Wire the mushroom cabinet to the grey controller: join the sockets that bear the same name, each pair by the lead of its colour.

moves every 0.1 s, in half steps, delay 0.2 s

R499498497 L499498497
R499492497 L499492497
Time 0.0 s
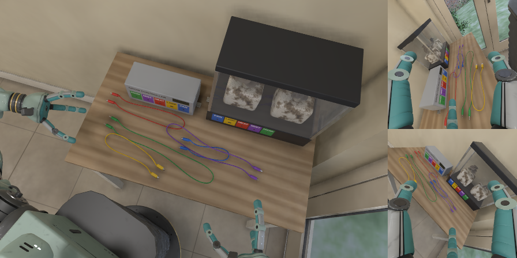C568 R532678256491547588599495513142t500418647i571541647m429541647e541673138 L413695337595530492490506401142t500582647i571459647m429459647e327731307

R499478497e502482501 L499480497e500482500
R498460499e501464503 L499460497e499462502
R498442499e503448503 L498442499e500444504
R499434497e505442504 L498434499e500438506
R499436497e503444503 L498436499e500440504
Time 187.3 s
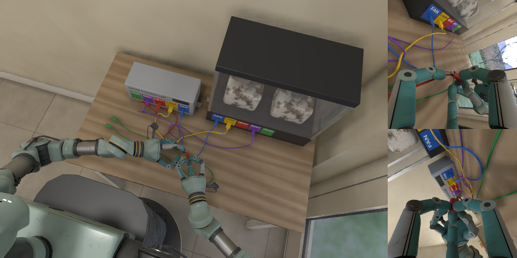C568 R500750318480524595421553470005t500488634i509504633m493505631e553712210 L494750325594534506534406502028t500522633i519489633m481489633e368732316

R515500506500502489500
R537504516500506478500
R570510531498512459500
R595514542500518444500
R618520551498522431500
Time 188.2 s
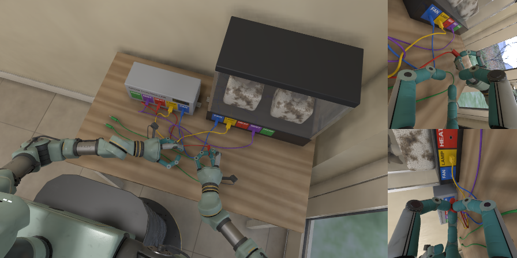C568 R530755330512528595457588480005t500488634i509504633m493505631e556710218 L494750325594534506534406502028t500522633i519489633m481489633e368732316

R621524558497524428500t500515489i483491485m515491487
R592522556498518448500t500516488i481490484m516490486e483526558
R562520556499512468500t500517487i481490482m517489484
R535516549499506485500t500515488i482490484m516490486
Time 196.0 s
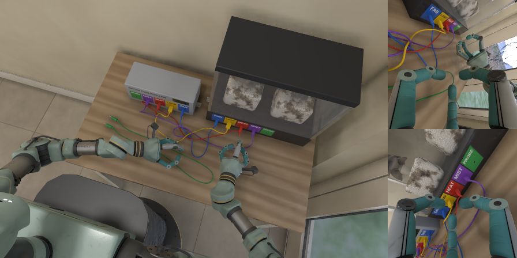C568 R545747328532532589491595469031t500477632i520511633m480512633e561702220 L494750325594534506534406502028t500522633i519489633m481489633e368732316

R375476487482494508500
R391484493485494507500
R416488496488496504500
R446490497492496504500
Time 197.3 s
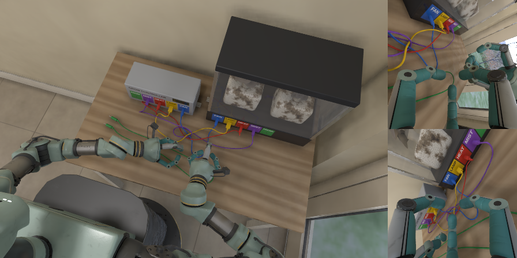C568 R517742326523547585488588455031t500477632i520511633m480512633e557711230 L492750326594534508533406503028t500522633i519489633m481489633e367732314

B496482562
B495479571
B495478576
B495477579
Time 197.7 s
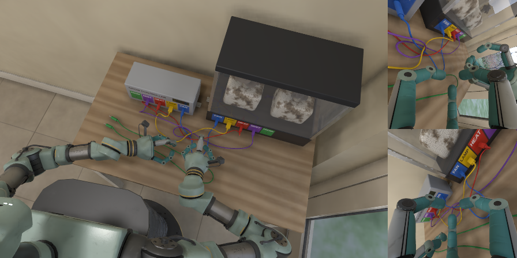C568 R509742334511547588494588454031t500477632i520511633m480512633e562711248 L484750331592534521533406507028t500522633i519489633m481489633e361732300

R498498499 B496477578
B496479574
B496481566
B496484556
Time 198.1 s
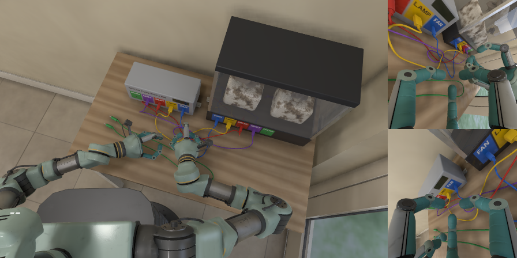C568 R492742347489547588505588454031t500477632i520511633m480512633e564711273 L469750338584534543530406515028t500522633i519489633m481489633e356732281

B497487544
B498492529
B499496514
hold
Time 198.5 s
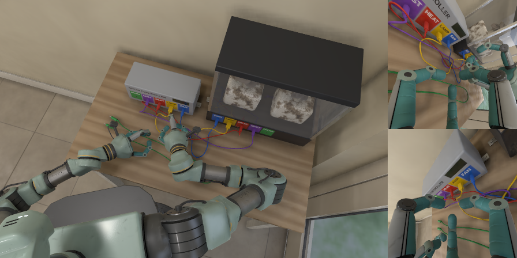C568 R482742352479547586511588455031t500477632i520511633m480512633e563711288 L460750340578534553528406519028t500522633i519489633m481489633e356732269

hold
hold
hold
hold
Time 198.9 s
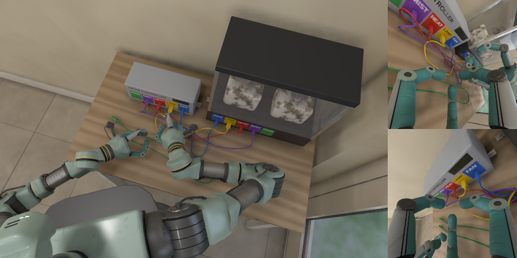C568 R481742352478547585512588455031t500477632i520511633m480512633e563711289 L459750340577534554528406519028t500522633i519489633m481489633e356732268

R484502503491504501500i499499500m501500500 L482496497499492502500e490500492
R463506507482510504500t500504498i494497497m506497497 L458494499497484501500e479500481
R430514516465516508500t500503500i497499500m503498500 L423490499494472504500e464502465
R404520522451524511500t500504498i495497497m505497497 L397486500492462504500e463508445
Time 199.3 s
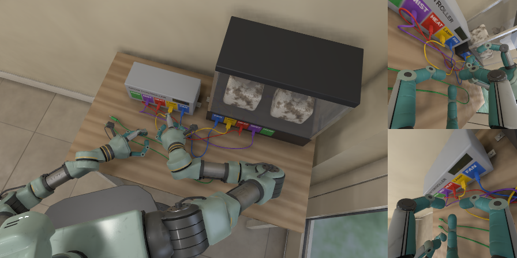C568 R480743353478549585511587453030t500477632i519511633m480511633e560713291 L458750340576534555528406520028t500522633i519489633m481489633e355732267

R381526528437530515500t500508496i489493493m511494493 L376484500490454505500e467516430
R364530532428534516500t500501500i498498499m502499499 L363482502489448507500
R355534533424538514500t500498502i505503503m496502503 L356482501489444507500
R352534534423540512500t500496503m493504505 L356482501489444507500
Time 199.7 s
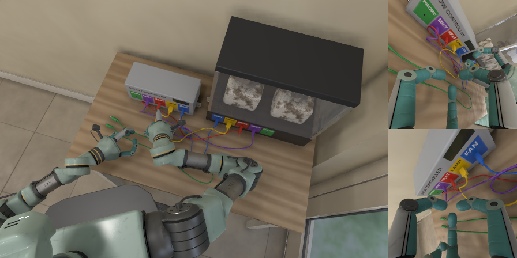C568 R465748357485569571497571430011t500484629i511506628m489507628e536726302 L441748341562539568525408530028t500522633i519489633m481489633e349734257

R355534533427542507500 L361482501492444505500e491514439
R362532531431544502500t500499501 L367484501494446504500
R374530527437542498500i500500501 L373484501497448503500
R388528524444538496500 L373484501499448504500
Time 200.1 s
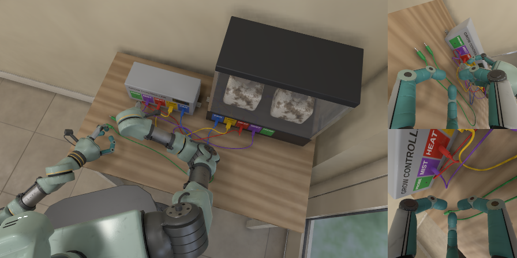C568 R442755362493592538474535410023t500481632i517510632m483510632e501726314 L417746342537545581516411542028t500522633i519489633m481489633e346736246

R409524521454532498500 L375484502500448504500e507512464
R430518516464526499500 L377486503500448504500e513512471
R455512511477518500500 L394488503499454502500e514512480
R479506505487510500500 L418488501499464502500e510508491
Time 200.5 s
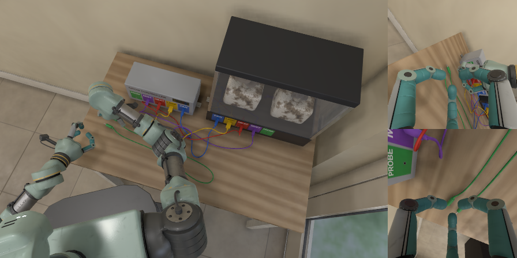C568 R423760366499600508455507411024t500480633i517510633m483510632e477715321 L394744343511547588505412546028t500522633i519489633m481489633e346738239

L446490501499476502500e507506498
R503498499
L492496499
hold
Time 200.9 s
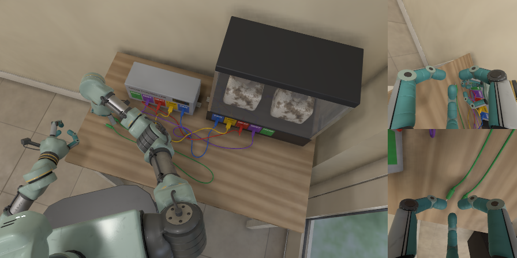C568 R419761367500600500450500414024t500480633i517510633m483510632e472712322 L380742344494547588496412547028t500522633i519489633m481489633e347739237

hold
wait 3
R507496498 L506498500
hold
hold
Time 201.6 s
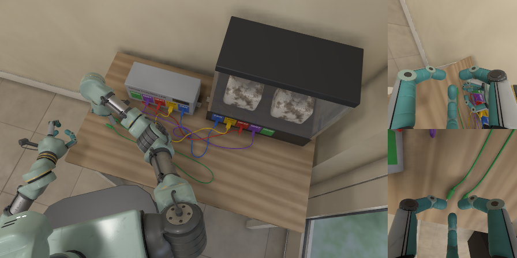C568 R419761367500600500450500414024t500480633i517510633m483510632e472712322 L379742344492547588496412547028t500522633i519489633m481489633e347739237

hold
L503496499
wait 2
R500516500500498500500
R496536500
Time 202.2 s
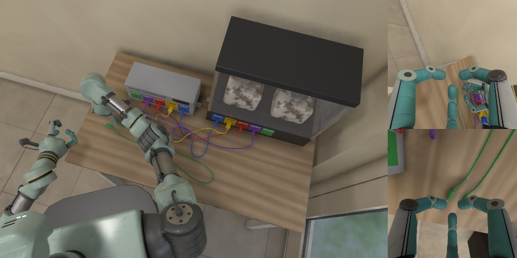C568 R419761367500600500450500414024t500480633i517510633m483510632e472712322 L380742344492547588496412547028t500522633i519489633m481489633e348739238

R494556500500496500500
R494562500
R496554499
R500542500502498501500
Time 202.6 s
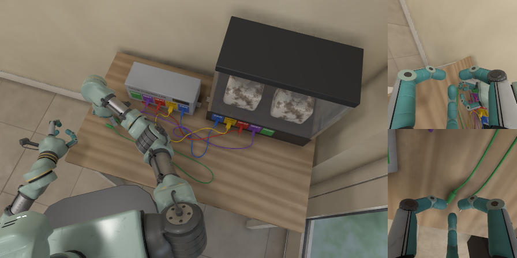C568 R418769368500600500451500413024t500480633i517510633m483510632e471713321 L380742344492547588496412547028t500522633i519489633m481489633e348739238

R503524499
hold
hold
hold
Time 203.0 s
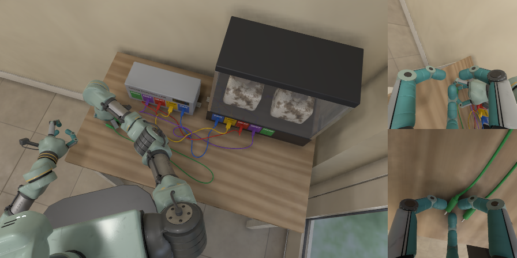C568 R418775368500600500452501412024t500480633i517510633m483510632e470714320 L380742344492547588496412547028t500522633i519489633m481489633e348739238

hold
hold
Rt500505500i495497500m504498500 Li499501500m501501500
Lt500498499i496502498m504503498
Rt500505500i495497500m504497500 Lt500497500i497502500m503502500
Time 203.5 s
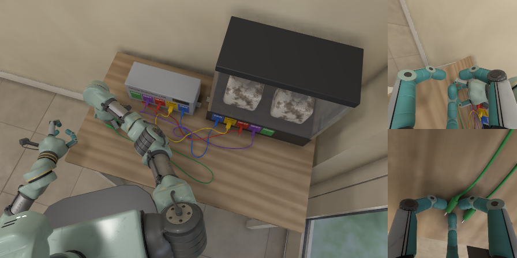C568 R418775368500600501452501412022t500481633i516509633m483510633e470714320 L380742344492547588496412547028t500522633i519489633m481489633e348739238

Rt500499500i500500499m504497500 Lt500498499i497502499m502501499
Ri501500499m504497500 Lt500496498i494503497m506503497
Rt500503498i495497497m503498498 Lt500500499i499501500m501501500
Rt500507496i492495495m505497495 Lt500497499i496502498m504503498
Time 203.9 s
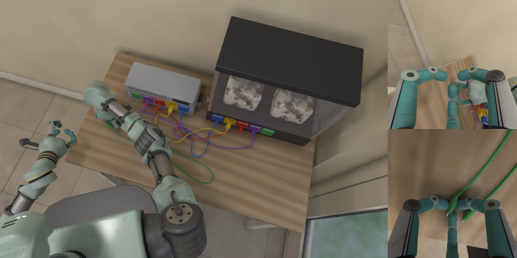C568 R418775368500600501452501412016t500483633i514508633m488507633e470714320 L380742344492547588496412547019t500519631i514492631m485491631e348739238

Rt500505497i495497497m502499497 Lt500501501i500500501m499500501
Rt500505497i497497498m502498497 Lt500500502i502499502m498499502
Rt500505497i496496497m503497497
Ri496495497m504496497
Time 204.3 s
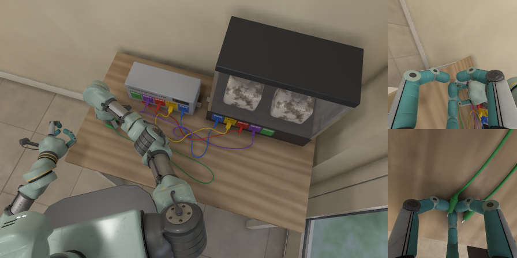C568 R418775368500600501452501412011t500485632i510507631m489507631e470714320 L380742344492547588496412547017t500518632i513492631m486492631e348739238

Rt500506497i495495497
hold
Ri495494496m504495497
R503488497
R503470497t500507496
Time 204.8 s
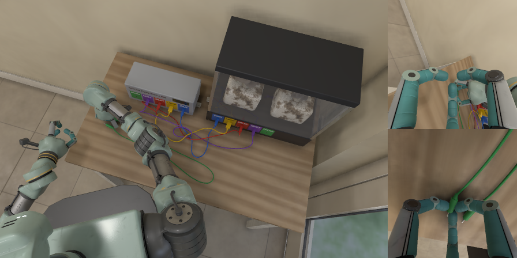C568 R418775368500600501452501412010t500485632i510507631m490507631e470714320 L380742344492547588496412547019t500518633i515491633m485491633e348739238

R503452497500506506500
R508438495499518519500
R514442490499534536500 L510498497501502496500
R522452487499550553500 L521498495502504488500
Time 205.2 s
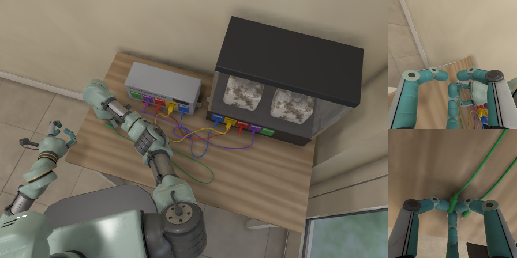C568 R418769368497600501449499414010t500485632i510507631m490506631e472714320 L380742344492547588496412547019t500518633i515491633m485491633e348739238

R525462484501564566500i495492494m504494496 L538500491506508479500
R529468481500572575500t500508495i494491494m505494496 L552500487508512469500
R529468481496576580500 L563502485508516460500
R529468481490574584500e580590389 L575504483509518452500
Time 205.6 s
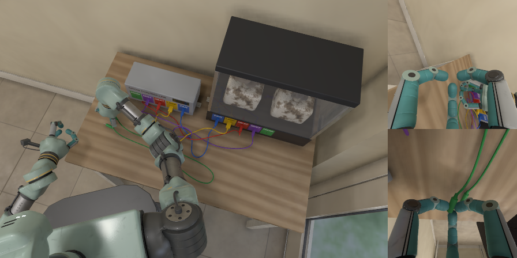C568 R420762366465593507428478434010t500485632i510506631m490506631e489726314 L385743343500545589489411545019t500518633i515491633m485491633e348739236

R529468481481568589500e560582381 L582506482512522447500
R528470483472558592500e541572381 L591508481514522441500
R528472483467550592500e527558388 L593506480514524439500
R525474486464544591500e510548395 L597508481513524437500
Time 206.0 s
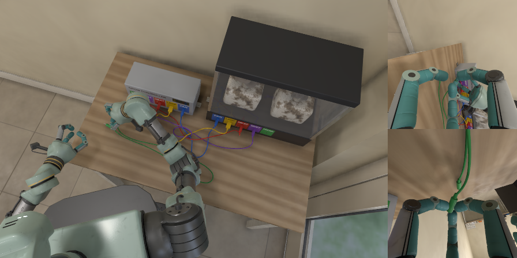C568 R423757363434573520426443464010t500485632i510506631m490506631e501740295 L396743341519539590472414543019t500518633i515491633m485491633e348740231

R523478485466538584500e496538402 L593510492513524443500
R518480487471532572500e484530417 L588518512510520450500
R515484489478524558500e480522435 L570520529509514465500
R510488491484518543500m503494497 L549520540506508479500
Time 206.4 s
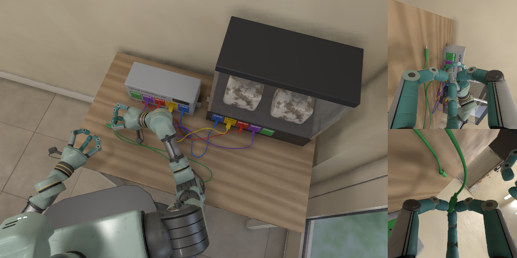C568 R426752361412537528459409494010t500485632i510506631m490506631e502747279 L412745339541522588449425542019t500518633i515491633m485491633e353743228

R507492494489512528500 L528514534
L514508520
hold
hold
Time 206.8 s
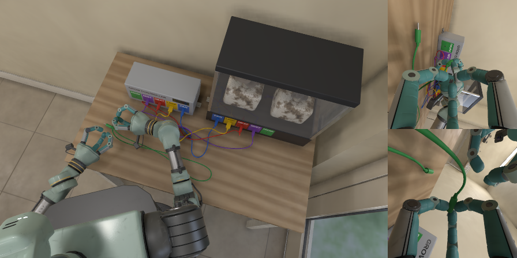C568 R428750360408519535482402506010t500485632i510506631m490506631e499749272 L421748345548513587442430542019t500518633i515491633m485491633e357744233

hold
Ri495491494
hold
R498498499 L498498499
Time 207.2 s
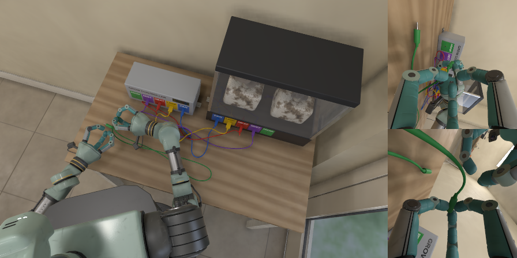C568 R428750360408518536484402506010t500485632i510506631m490506631e499749272 L421748345548513587442430542019t500518633i515491633m485491633e357744233

L496498499
hold
R499496497
hold
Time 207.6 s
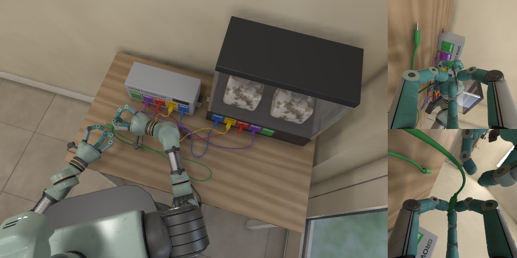C568 R427750360408518536483402506010t500485632i510506631m490506631e499749272 L420748345548513587442430542019t500518633i515491633m485491633e357744233

hold
R501498498
L503498499
Rm502493497 L507502503508500496500
L513508511515500493500
L520514520523502489500
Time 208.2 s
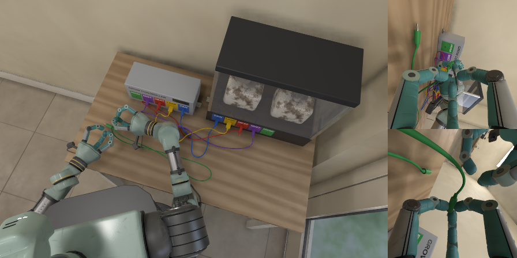C568 R427750360408518536483402506010t500485632i510506631m490506631e499749272 L421748345548512587442430542019t500518633i515491633m485491633e357744233

L524518528528502489500
L529518532524502492500
L529518532515500495500
L525508531
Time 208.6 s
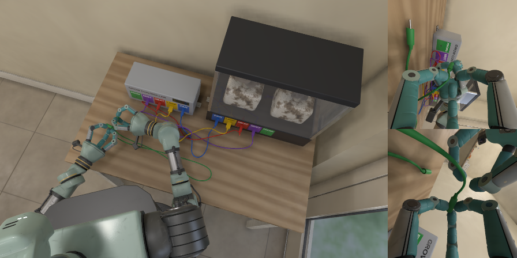C568 R427750360408518536483402506010t500484632i510506631m489505631e499749272 L425752350549496587438428532019t500518633i515491633m485491633e363746236

L520502527
L511496517
L505498508
hold
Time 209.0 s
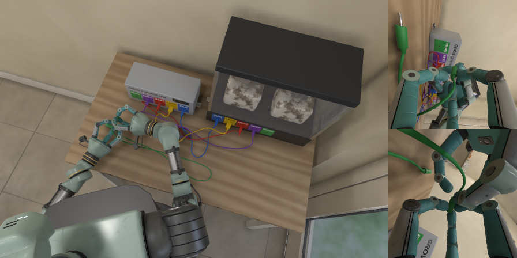C568 R427750360408518536483402506010t500484632i510506631m489505631e499749272 L428752355549495587437428531019t500518633i515491633m485491633e368747240

hold
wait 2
L499496497t500495500i496502500m504502500
L496496499t500494500
Lt500495500i495503500m505502500
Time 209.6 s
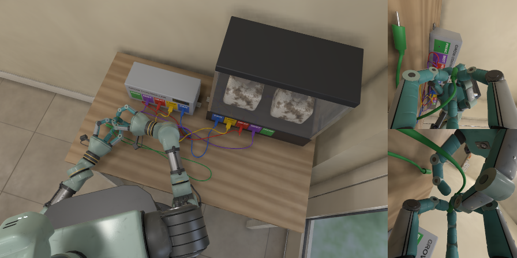C568 R427750360408518536483402506010t500484632i510506631m489505631e499749272 L428752355549495587437428531018t500517633i514492633m485492633e368747241

Lt500495500i495503500m505502500
Lt500501500i495503500m504503500
Li495503500m504503500
Lt500496497i496502496m504503496
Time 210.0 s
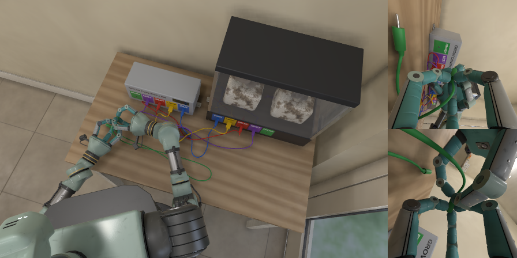C568 R427750360408518536483402506010t500484632i510506631m489505631e499749272 L427752355549495587437428531007t500512633i509495634m490494633e368747241

L501496498t500490494i489506490m511506490
Lt500485490i483509483m517509483
Lt500485489i481511481m519511481
hold
hold
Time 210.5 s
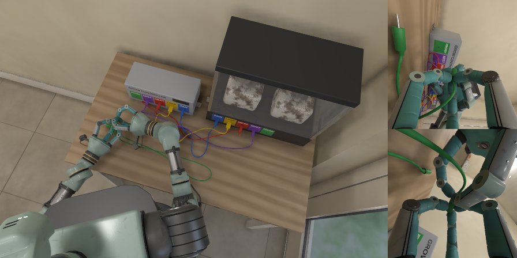C568 R427750360408518536483402506010t500484632i510506631m489505631e499749272 L427752355549495587437428531006t500512633i508495633m490494633e368747241

Rt500505497i498496497m502497498
Rt500500501i499500500m501500500
Rt500499500i501501500m499501500
Rt500497500i503501500m497501500
Rt500496499i504502500m496501500
Rt500494499i508504500m493504500
Rt500496500i507504501m494504501
Rt500499500
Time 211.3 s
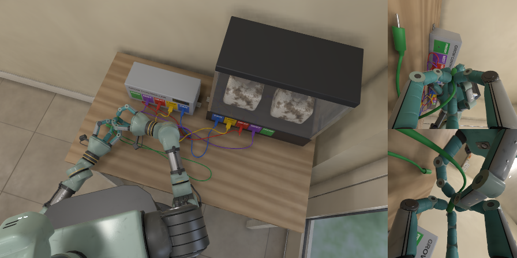C568 R427750360408518536483402506018t500480632i513508631m486507632e499749272 L427752355549495587437428531006t500512633i508495633m490494633e368747241

Ri502501501m498502501
hold
hold
hold
R510496497
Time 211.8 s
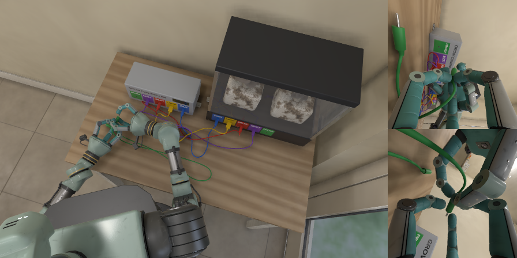C568 R427750360408518536483402506028t500478632i518511632m481511633e499749272 L427752355549495587437428531006t500512633i508495633m490494633e368747241

R527492495
R543490495
R552488494
R544490495
R529492496
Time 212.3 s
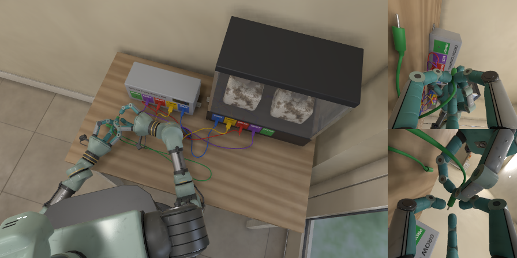C568 R432749360408518536483402506028t500478632i519511633m481511633e504749271 L427752355549495587437428531006t500512633i508495633m490494633e368747241

hold
hold
hold
R516494491503500499500 L504500506501498509500
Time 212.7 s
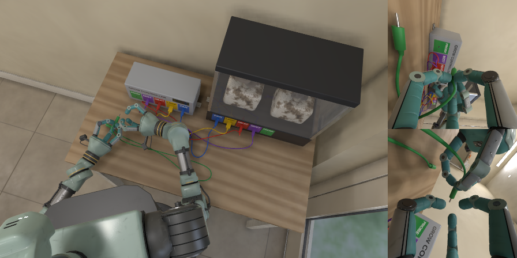C568 R436749359408518536483402506028t500478632i519511633m481511633e507749271 L427752355549495587437428531006t500512633i508495633m490494633e368747241

R533490485508500495500 L510504512502498522500
R543490482524502481500e524500477 L518510526503494542500
R541490483541504466500e515502471 L525516537504492557500
R535490486561506450500e503506465 L531522548504490574500
R535488486576506439500e496508454 L535526556506490586500
